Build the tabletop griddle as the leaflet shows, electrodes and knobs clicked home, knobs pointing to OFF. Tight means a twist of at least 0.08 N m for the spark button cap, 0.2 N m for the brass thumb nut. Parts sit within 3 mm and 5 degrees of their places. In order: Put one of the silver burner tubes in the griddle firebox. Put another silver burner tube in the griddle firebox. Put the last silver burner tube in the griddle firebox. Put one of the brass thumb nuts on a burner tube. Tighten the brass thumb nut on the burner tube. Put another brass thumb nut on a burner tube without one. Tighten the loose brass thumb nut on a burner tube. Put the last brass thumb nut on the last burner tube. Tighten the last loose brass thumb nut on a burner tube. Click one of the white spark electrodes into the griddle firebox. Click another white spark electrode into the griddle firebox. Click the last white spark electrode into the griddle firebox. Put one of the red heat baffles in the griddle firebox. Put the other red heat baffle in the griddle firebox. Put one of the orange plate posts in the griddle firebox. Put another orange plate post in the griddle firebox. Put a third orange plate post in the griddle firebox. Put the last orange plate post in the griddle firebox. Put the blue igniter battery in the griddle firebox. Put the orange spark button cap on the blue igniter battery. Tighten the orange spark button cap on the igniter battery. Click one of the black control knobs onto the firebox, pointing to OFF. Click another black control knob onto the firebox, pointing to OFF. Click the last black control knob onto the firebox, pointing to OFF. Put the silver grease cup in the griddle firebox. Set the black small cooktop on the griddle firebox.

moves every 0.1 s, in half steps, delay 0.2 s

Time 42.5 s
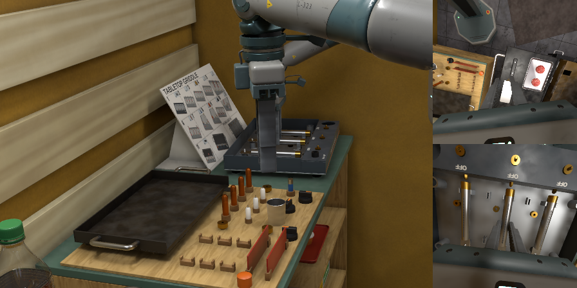C518 R538657727500600500473500404021e617557731 L515585478500600499504499400027e574529418

hold
R502496498
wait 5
R500498498500500500515
hold
hold
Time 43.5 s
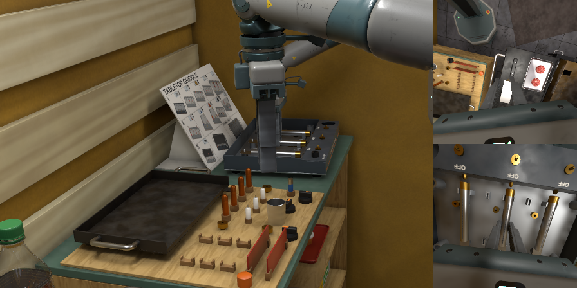C518 R538658727500600500473500404023e616557731 L515585478500600499504499400027e574529418

hold
R502496500
R504486500
R504470498
R502442494
R501416484
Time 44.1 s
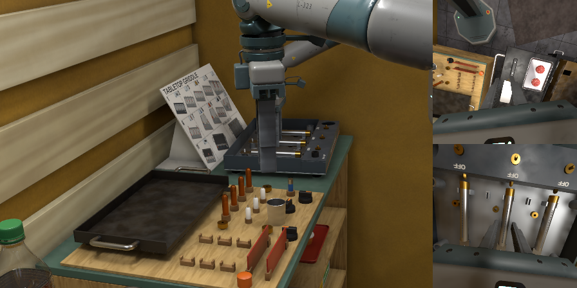C518 R538657727500600500473500404036e617557731 L515585478500600499504499400027e574529418

R494398452
R489396415
R482414377
R478440351500500500504
R477466335
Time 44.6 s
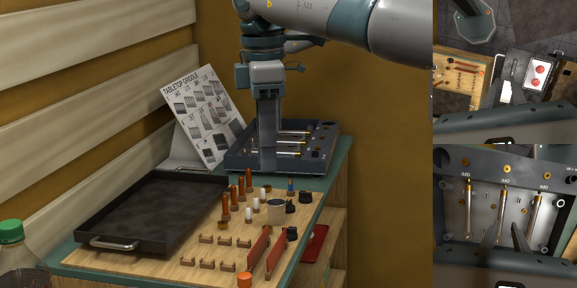C518 R536641719499600500473500404036e618555731 L515584478500600499504499400027e574529418

R476482329
R476492327
R476496325e383512473
R476500325
R476504327
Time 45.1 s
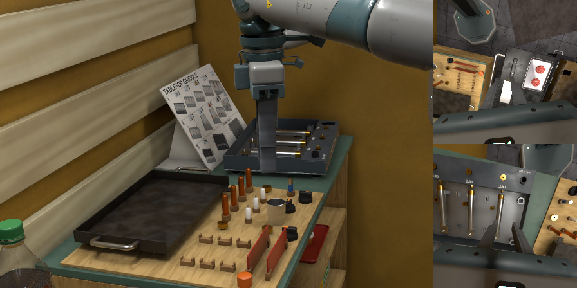C518 R531635687499600501473501404040e602558728 L515585478500600499504499400027e574529418

R476518331
R477534341
R481556365
R487572395e409536445
R493576432e438536457
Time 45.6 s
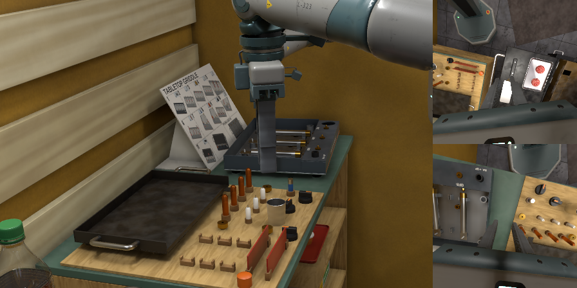C518 R526638656500600501473501404040e580561720 L515585478500600499504499400027e574529418

R497572462
R501556482
R501540492
R502522498
hold
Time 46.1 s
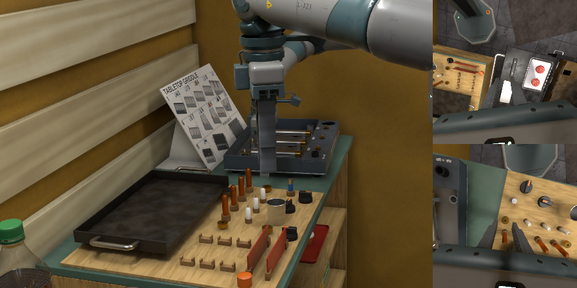C518 R524652642500600500473500404040e568569712 L515585478500600500504500400027e574529417

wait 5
R502500502
hold
hold
R502506502
R502514502
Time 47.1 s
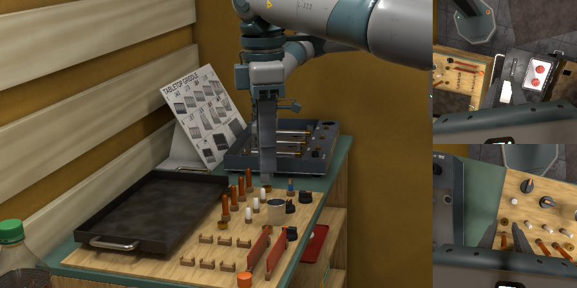C518 R524655642500600500473500404040e568569712 L515585478500600500504500400027e574529417

R502526502
R502534502
R502532502
R502526500
hold
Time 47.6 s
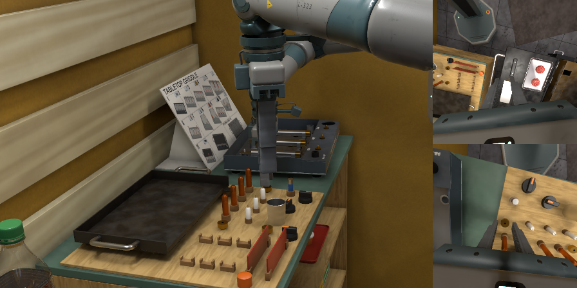C518 R524659642500600500473500404040e568572712 L515585478500600500504500400027e574529417

hold
hold
hold
R502500500500500500460
hold
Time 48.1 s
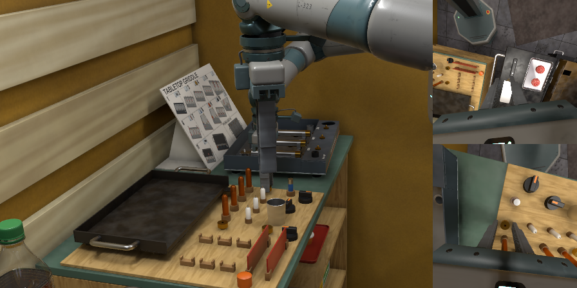C518 R524662642500600500473500404040e568572712 L515585478500600500504500400027e574529417

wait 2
R502496500
R502488500
R502472500
R502444500
R500416504
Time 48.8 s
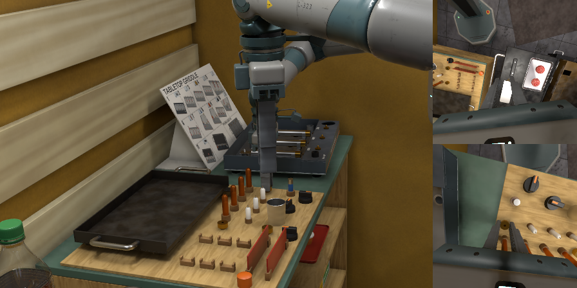C518 R524662642500600500473500404025e568572712 L515585478500600500504500400027e574529417

R498388520
R494374545
R487386581
R479408614e564448541
R473440639
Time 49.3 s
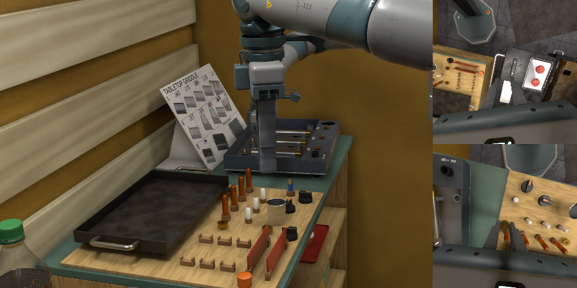C518 R523643646499600500473500404025e573563716 L515585477500600500504500400027e574529417

R470464653
R469482659
R469494661
R469506659
R470520653
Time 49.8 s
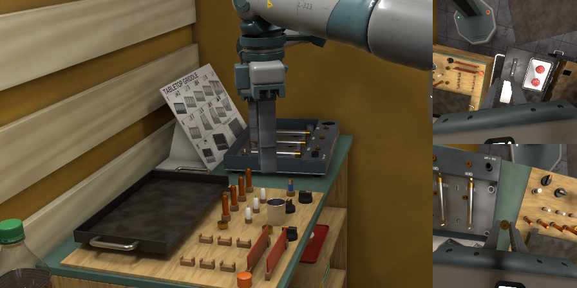C518 R518633671500600499473499404025e585558723 L515585478500600500504500400027e574529417

R473536637
R479550614
R484558580
R492562549
R496552524
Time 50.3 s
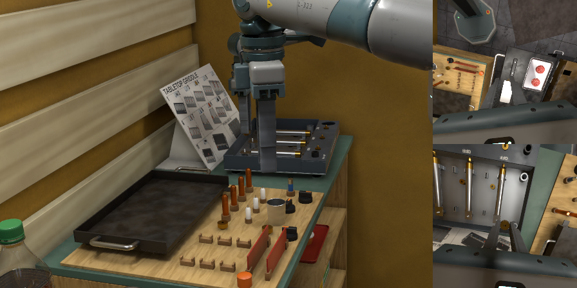C518 R511639702500600499473499404025e592560725 L515585478500600500504500400027e574529417

R501538510
R500520502
hold
hold
hold
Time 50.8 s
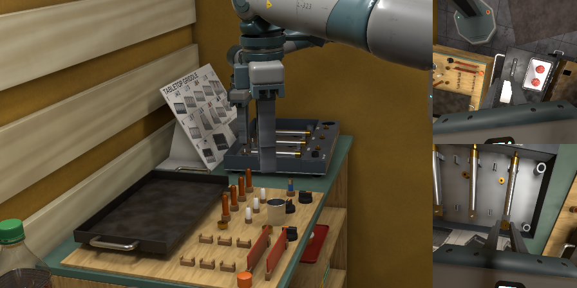C518 R510648706500600500473500404025e592562725 L515585478500600500504500400027e574529417

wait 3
R504496498
hold
R502496498
hold
hold
R502500498
R502504498
R504506498
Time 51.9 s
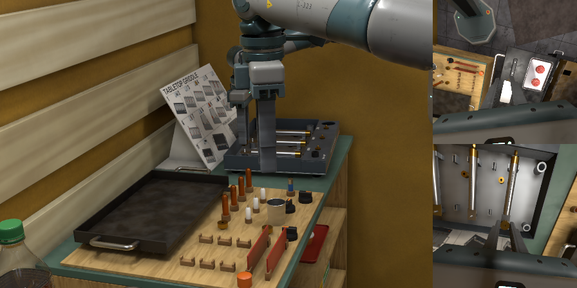C518 R510648706500600500473500404025e592562725 L515585478500600500504500400027e574529417

R502508498
R502510498
R502510500e490496497
R504510500e490496497
R502508500e490496497
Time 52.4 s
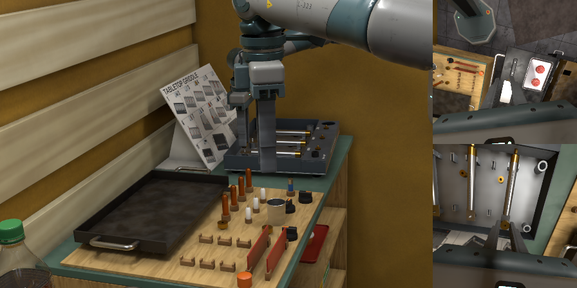C518 R510650706500600500473500404025e591562725 L515585478500600500504500400027e574529417

R502510498e492504497
R502510498
R502508498
hold
hold
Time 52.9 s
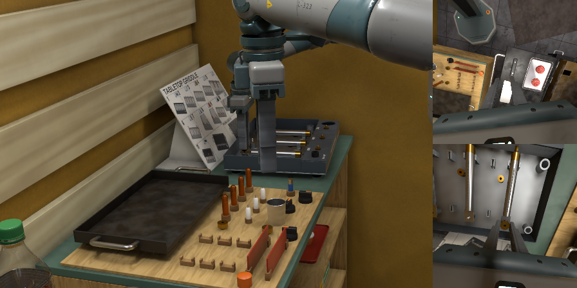C518 R510652706500600500473500404025e591562725 L515585478500600500504500400027e574529417

R502500498500546500500
R502498498500594500500
R502498498500634500500
R502498498500648500500
R502498498500652500500
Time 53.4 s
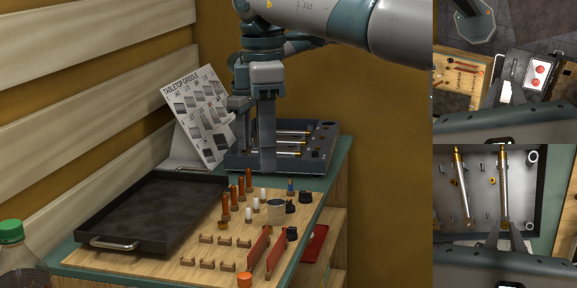C518 R510652706500600500439500421025e591562725 L515585478500600500504500400027e574529418

R502498498500652500500e496498498
R502498498500654500500
R502498498500654500500
R502498498500654500500
R502498498500654502500
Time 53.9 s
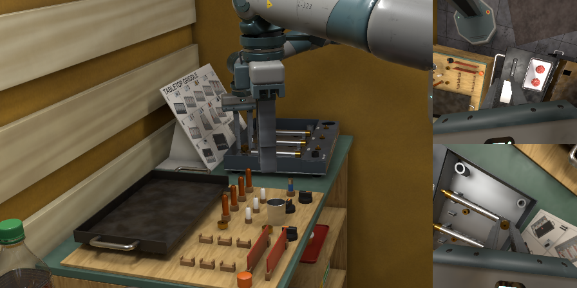C518 R510653706500600500401500514025e590562725 L515585478500600500504500400027e574529418

R502498498500654502500
R502498498500654502500
R502498498500654502500e496500498
R502498498500654500500
R502498498500654500500
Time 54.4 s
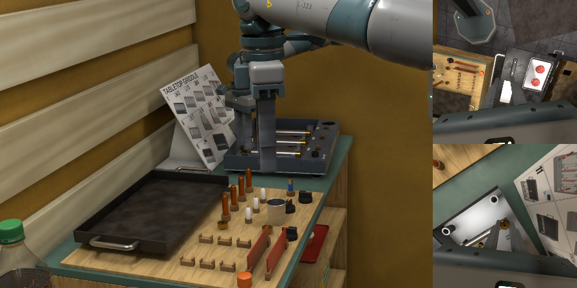C518 R510653706500600500463500593025e591563725 L515585478500600499504500400027e574529418

R502498498500654500500
R502498498500654500500
R502498498500654502500e494498498
R502498498500654502500
R502498498500654500500
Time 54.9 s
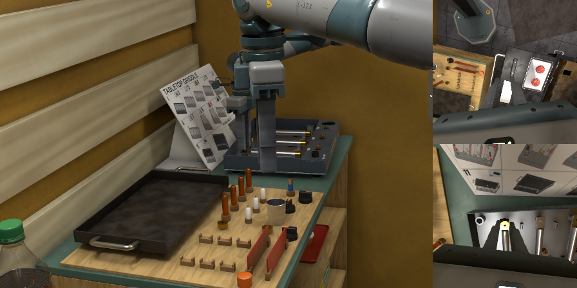C518 R510653706500600500563500577025e591563725 L515585478500600499504499400027e574529417

R502498498500654500500
R502498498500654500500
R502498498500654500500
R502498498500654500500
R502498498500652500500e496498498
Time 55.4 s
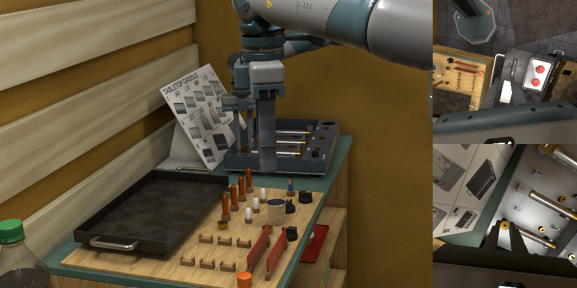C518 R510653706500600500598500483025e591563725 L515585478500600499504499400027e574529417

R502498498500626500500
R502498498500590500500
R502498498500552500500
hold
hold
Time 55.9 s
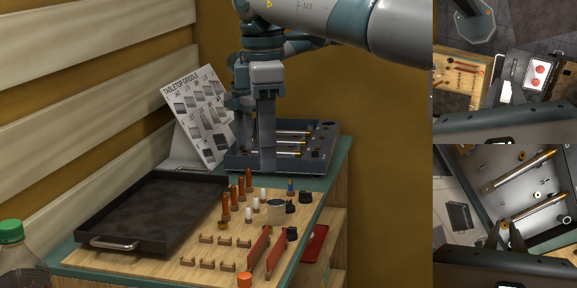C518 R510653706500600500557500418025e591563725 L515585478500600499504500400027e574529417

hold
hold
R502498498500500500510
hold
hold
hold
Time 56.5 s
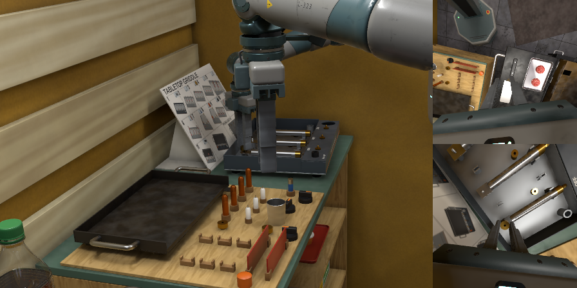C518 R510653706500600500553500415035e590563724 L515585478500600500504500400027e574529417

R502498500500498502500
R502498500500464502500
R502498500500418500500
R502498500500378500500
R502498500500358500500
R502498500500350500500
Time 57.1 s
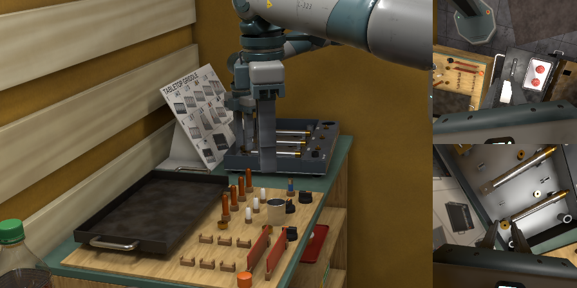C518 R510653706500600500572500431035e591563725 L515585478500600500504500400027e574529417

R502496500500348500500e496498498
R502496498500348500500
R502496498500348500500
R504498498500348500500
R504498500500348500500
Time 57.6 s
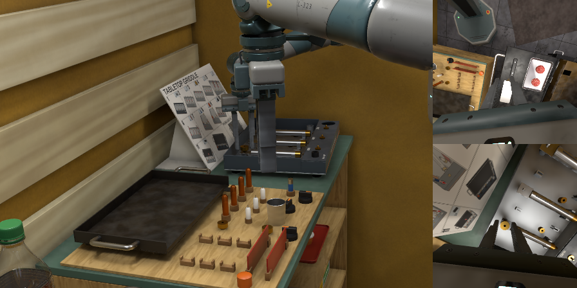C518 R510653706500600500597500526035e591563724 L515585478500600500504500400027e574529417

R502498500500348502500e494498498
R502498500500348502500
R502496498500348500500
R502498498500348500500
R502496498500348500500
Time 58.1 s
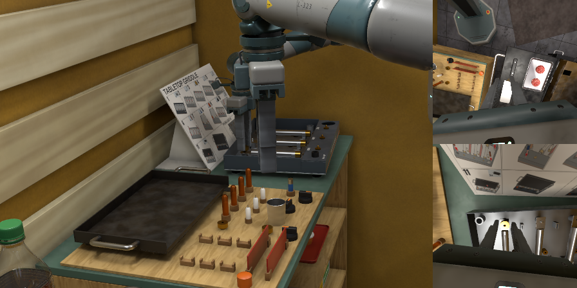C518 R510653706500600500526500597035e591563725 L515585478500600500504500400027e574529417

R502498500500348500500e494494498
R502498500500348500500
R502498500500348500500
R502498498500348500500
R502498498500350500500
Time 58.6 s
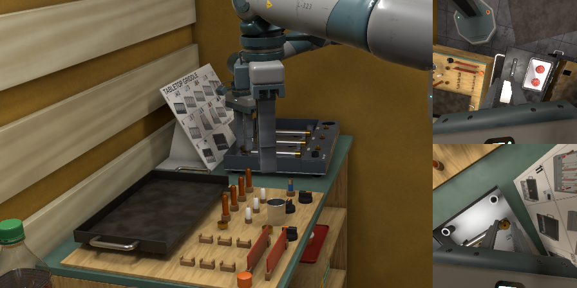C518 R510653706500600500437500578035e591563725 L515585478500600500504500400027e574529417

R502496498500348500500
R502496500500348500500
R502496500500348500500
R502498500500348500500e496496498
R504498500500348500500
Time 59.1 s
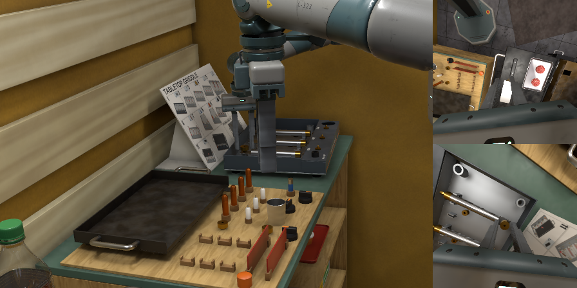C518 R510653706500600500403500474035e591563725 L515585478500600500504500400027e574529417

R502498498502348500500
R502498498502348500500
R502498498502368500500
R502498498500402500500
R502498500500440500465
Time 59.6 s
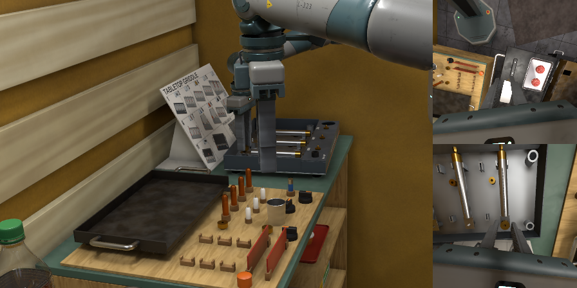C518 R510653706500600500474500404035e591562725 L515585478500600500504500400027e574529417

R502498500500470500500
hold
hold
R502498500500524500500
R502498500500570500500
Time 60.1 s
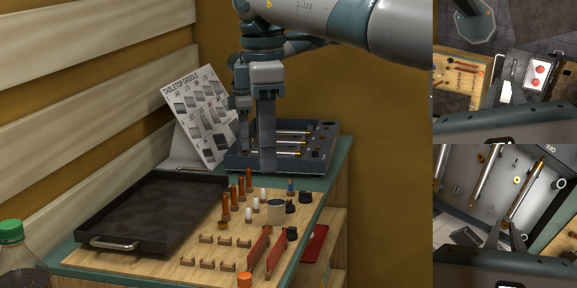C518 R510653706500600500509500400024e591563725 L515585478500600500504500400027e574529417

R502498500500612500500e496498498
R502498500500638500500
R502498498500648500500
R502498498500652500500
R502498498500654500500
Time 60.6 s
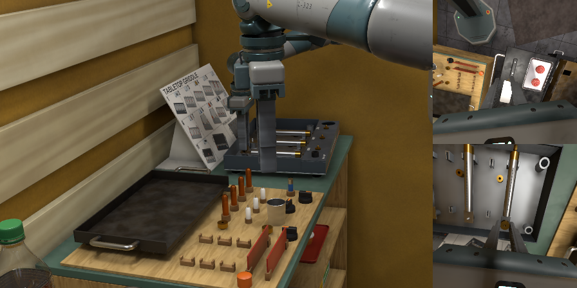C518 R510653706500600500453500412024e590563725 L515585478500600500504500400027e574529417

R502498498500654500500e496500498
R502498500500654500500
R502498500500654500500
R502498500500654500500
R502498500500654500500
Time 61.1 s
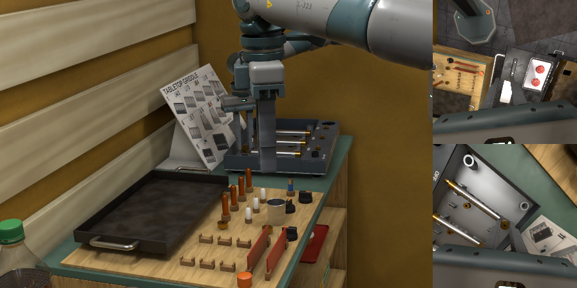C518 R510653706500600500400500498024e590563725 L515585478500600500504500400027e574529417

R502498500500654500500e496500498
R502498498500654500500
R502498498500654500500
R502498498500654500500
R502498498500654500500
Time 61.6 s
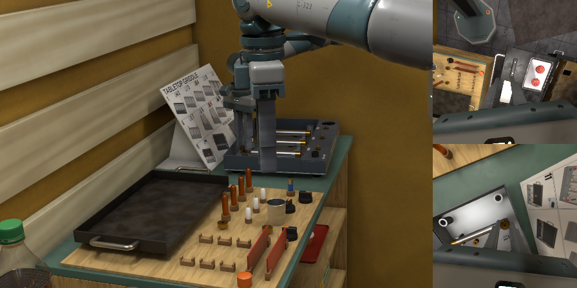C518 R510653706500600500449500586024e591563725 L515585478500600500504500400027e574529417

R502498500500654500500e494496498
R502498500500654500500
R502498500500654500500
R502498500500654500500
R502498500500654500500
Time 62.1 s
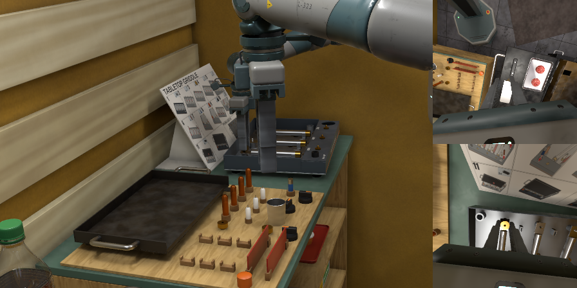C518 R510653706500600500550500586024e591563725 L515585478500600500504500400027e574529417

R502498500500654500500
R502498500500654500500
R502498500500654500500
R502498500500654500500e496500498
R502498500500654500500
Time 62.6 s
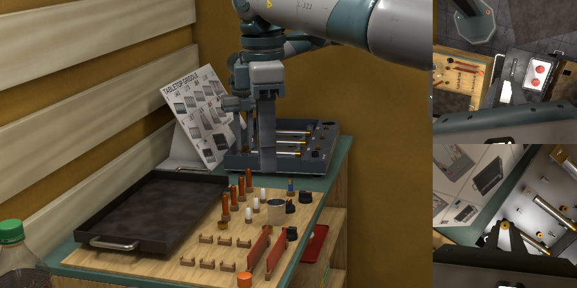C518 R510653706500600500600500498024e591564725 L515585478500600500504500400027e574529417

R502498500500642500500
R502498500500604500500
R502498500500560500500
R502498500500526500500
hold
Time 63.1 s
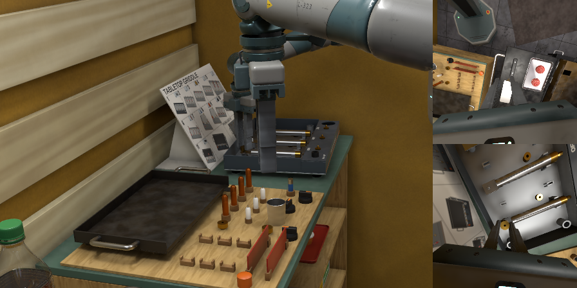C518 R510653706500600500559500419024e591564725 L515585478500600500504500400027e574529418

hold
hold
R502498500500500500511
hold
hold
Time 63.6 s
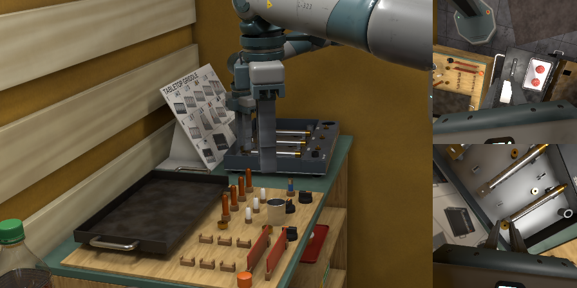C518 R510653706500600500553500415024e591564725 L515585478500600500504500400027e574529418

hold
hold
R502496498500468500500
R502496498500422500500
R502496498500382500500
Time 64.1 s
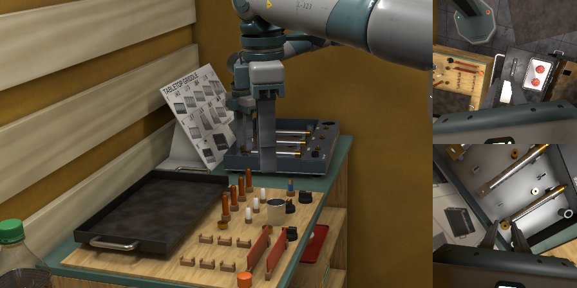C518 R510653706500600500556500417035e591564725 L515585478500600500504500400027e574529418

R502498498500360500500e496496498
R502498498500352500500
R502498498500348500500
R502498498500348500500
R502496500500348502500
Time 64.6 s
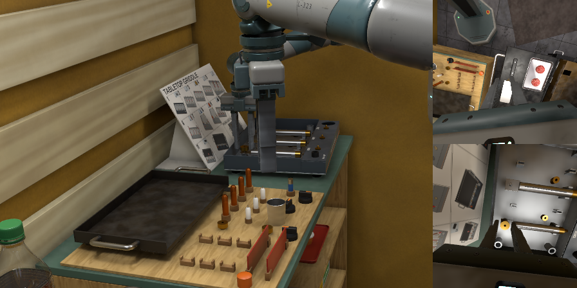C518 R510653706500600500600500492035e590563725 L515585478500600500504500400027e574529418

R502496500500348502500
R502498500500348502500e494496498
R502498498500348500500
R502498498500348500500
R502496498500348500500
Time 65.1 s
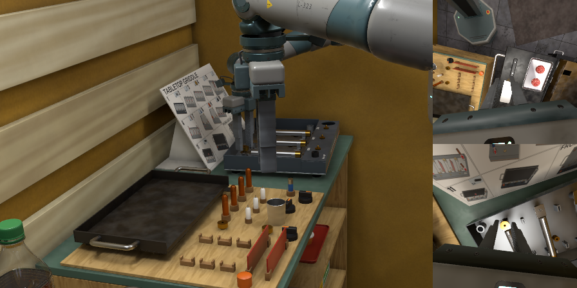C518 R510653706500600500557500582035e591563725 L515585478500600500504500400027e574529417

R504498500500348500500
R502498500500348500500
R502498500500348500500
R502498498500348500500e496496498
R502498498500348500500
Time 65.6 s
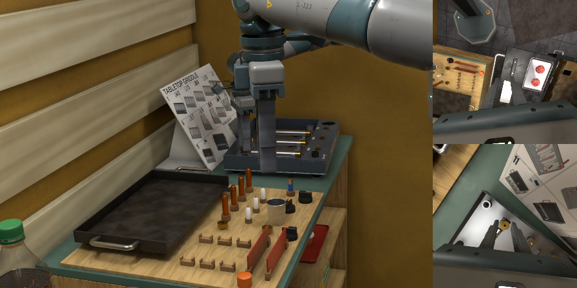C518 R510653706500600500457500590035e591563725 L515585478500600500504500400027e574529417

R502496498500348500500
R502496500500348500500
R502496500500348500500
R502498500500348500500
R502498500500348500500e494494498
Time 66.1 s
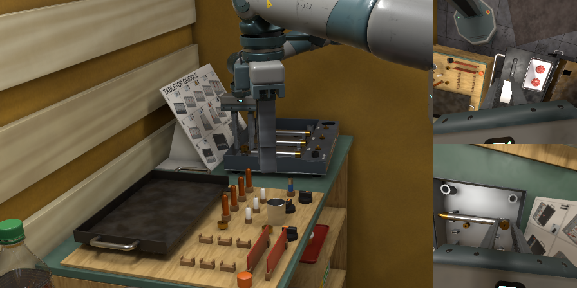C518 R510653706500600500400500508035e591563725 L515585478500600500504500400027e574529417

R502498498500348500500
R502496498500348500500
R502498498500348500500
R502498498500348500500
R502498500500364500500
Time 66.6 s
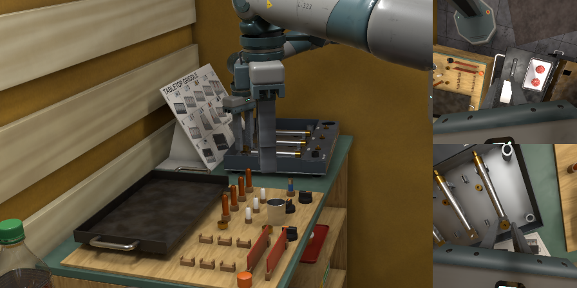C518 R510653706500600500443500418035e590562725 L515585478500600500504500400027e574529417

R502498500500398500500
R502498500500436500465
R504498498500468500500
hold
hold
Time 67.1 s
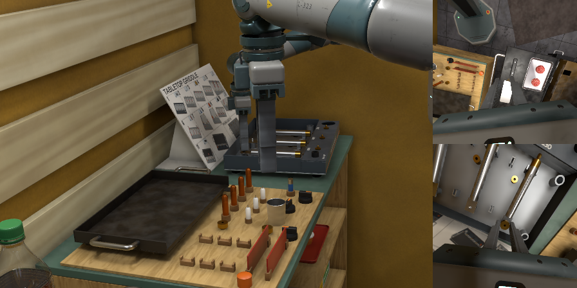C518 R510653706500600500507500400026e590563725 L515585478500600500504500400027e574529417

R502498500502520500500
R502498500502564500500
R502498500502608500500
R502498500500638500500e496498498
R502498498500650500500
